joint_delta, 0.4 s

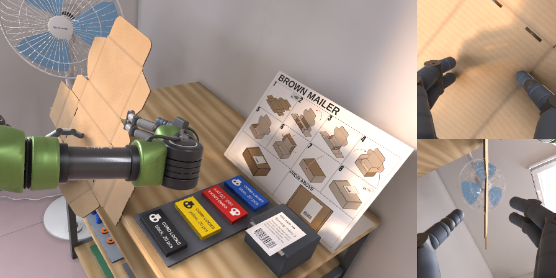R joints 19 7 74 -107 65 6, 547 -140 994, 4 99 -17, -95 9 30, 60, tips 0 -39 145, 12 39 147, -12 38 146. L joints -10 -8 55 91 -34 -71, 467 57 800, 91 -41 -7, -30 -54 -79, 81, tips 0 49 146, 12 -48 147, -12 -50 147. Torso joints 768. Base. Camera 146 -711 1433, 61 57 -56, 74 -65 15

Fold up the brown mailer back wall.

R464495491513466504500t500500500i500499500m500500500 L499508491507506493502t500503500i500500500m500505501 B500500500
